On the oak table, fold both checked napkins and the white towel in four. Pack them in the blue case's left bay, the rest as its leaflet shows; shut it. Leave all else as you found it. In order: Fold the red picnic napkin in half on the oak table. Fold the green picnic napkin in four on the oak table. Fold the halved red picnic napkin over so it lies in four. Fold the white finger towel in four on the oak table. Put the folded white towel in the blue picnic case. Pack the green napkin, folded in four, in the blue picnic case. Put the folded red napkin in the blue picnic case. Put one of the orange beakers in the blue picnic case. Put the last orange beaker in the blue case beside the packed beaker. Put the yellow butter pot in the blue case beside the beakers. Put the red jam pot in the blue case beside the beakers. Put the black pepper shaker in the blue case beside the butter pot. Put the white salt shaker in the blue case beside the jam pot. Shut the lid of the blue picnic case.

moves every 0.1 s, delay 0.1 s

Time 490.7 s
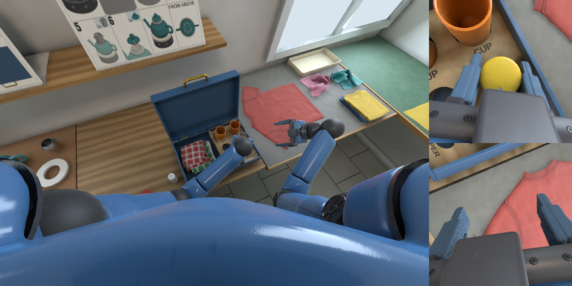C563 R581666347447578534492455589093e570650265 L541685352514578560597500477049e472648265 E500563

hold
L499500499499499500510
L499495498499499500508
L499480496
L499466493500500500510
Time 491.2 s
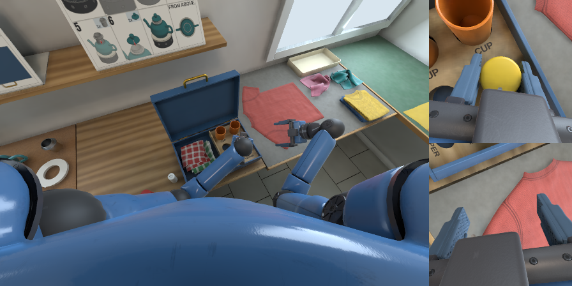C563 R581667347447578534492455589093e570650265 L541683351513579560598500478049e472648265 E500563

L497467492500499500500
L494475493499498501504
L490483494499496501500
L485487494499494500506
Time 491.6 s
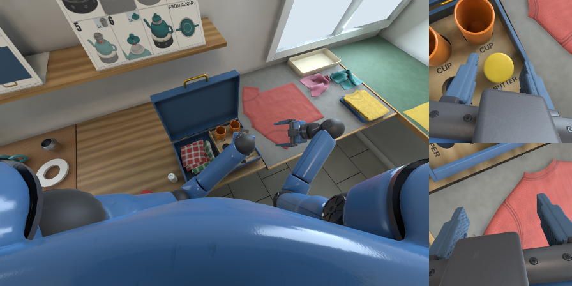C563 R581666347447578534492455589093e570650265 L539670348512579559598500480061e473648265 E500563

L479491492498493500500
L474492491498492500500
L469493489498492501500
L465494487498493501504
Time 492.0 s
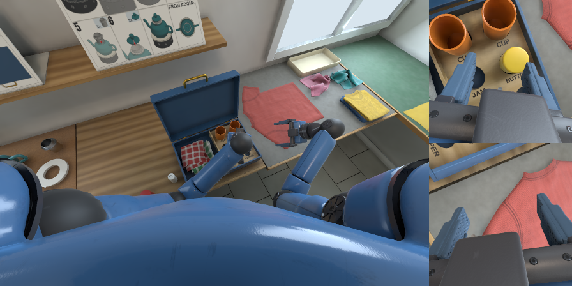C563 R581666347447578534492455589093e570650265 L527666344505581558600500493063e468649262 E500563

L460496486498493500500
L458497486498493500500
L464498488498494501500
L473500491499496501500
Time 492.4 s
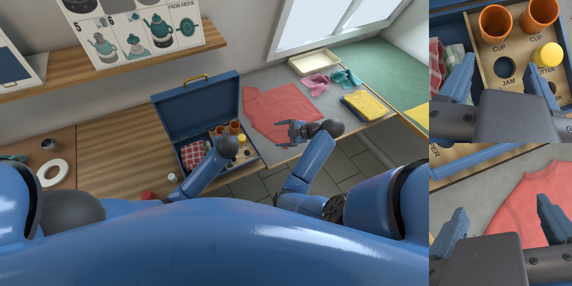C563 R581666347447578534492455589093e571650265 L510664338499583556600500502067e459651256 E500563

L486500496
L496500499500499500500
hold
hold
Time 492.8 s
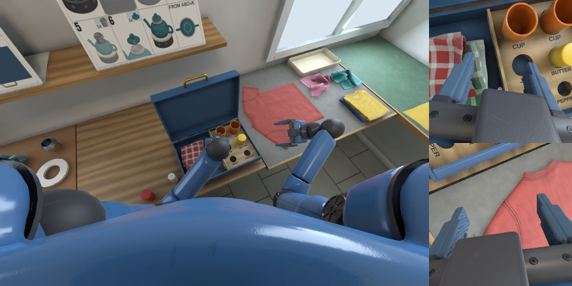C563 R581666347447578534492455589093e570650265 L507665337498583556600500504067e457652254 E500563

hold
hold
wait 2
B500499501
L499500500 B500497503
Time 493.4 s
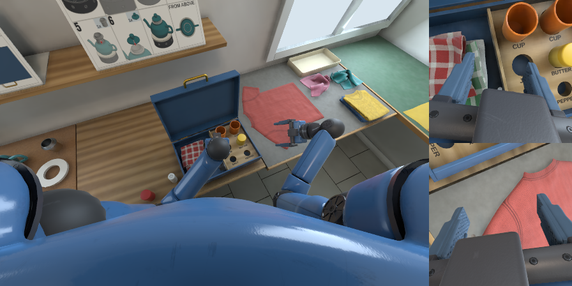C563 R581666347447578534492455589093e570650265 L507665337498583556600500504067e457652254 E500563

L499500500500501500500 B500497503
L499499499 B501496503
L499499499500501500500 B501496504
L499500500 B501495505
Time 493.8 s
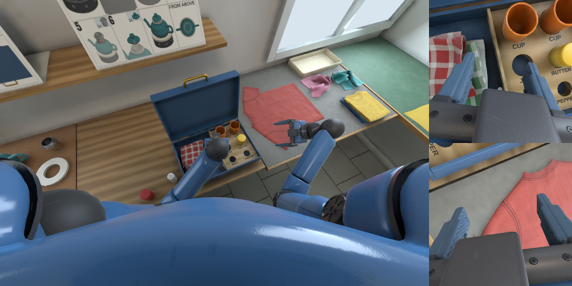C563 R581666347447578534492455589093e570650265 L506665336499583556600500503067e456652253 E500563

L498500500500501500500 B500494505
B500493506
L499499499500501500500 B501493507
L498499498500502500500 B501493507
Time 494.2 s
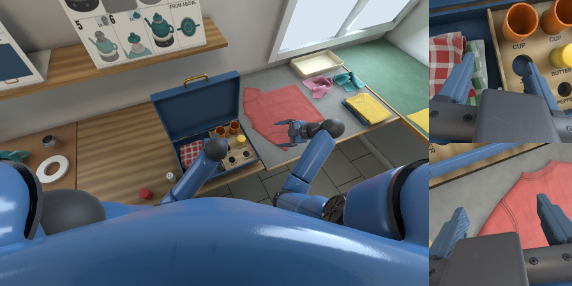C563 R581666347447578534492455589093e570650265 L505664336499583556600500502067e456652253 E500563

L497500499500502500500 B501492508
L497501500500502500500 B501491508
L497500499500502500500 B501490509
L498500499500502500500 B501490509
